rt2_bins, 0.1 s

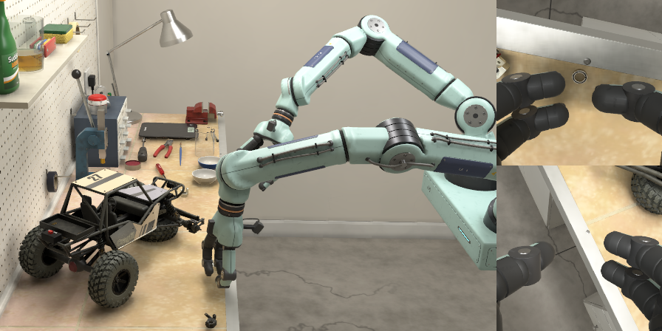R 734 -51 137, 43 45 -79, 86 -48 19, 45, tips 0 -35 177, 15 32 178, -15 33 178. L 835 298 22, 14 -1 -99, -25 97 -4, 21, tips 0 22 159, 15 -21 160, -15 -20 160. Camera 874 1725 860, -7 -93 -36, -100 5 4

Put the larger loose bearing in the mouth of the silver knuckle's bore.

0 128 128 128 128 128 128 179 128 128 128 128 128 128 128 128 128 128 128 126 128 128 128 221 128 128 128 128 128 128 128 128 128
